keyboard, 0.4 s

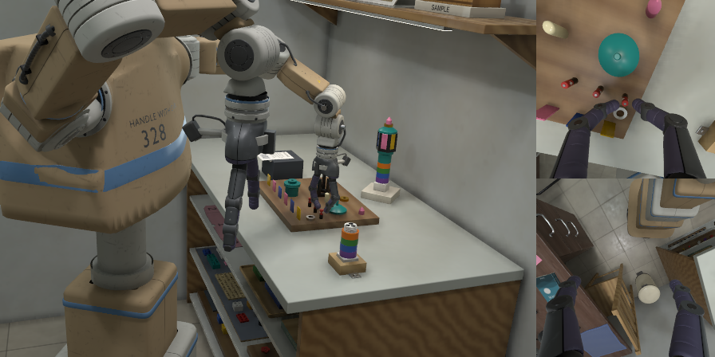R -20 346 797, 0 100 0, 20 0 98, 126, tips 0 -74 146, 0 74 147. L 183 642 1591, 0 100 -1, 62 0 -78, 18, tips 0 18 146, 0 -17 146. Base. Camera 701, 2 34 94, 100 -5 0

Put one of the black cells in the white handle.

L> a1 f5
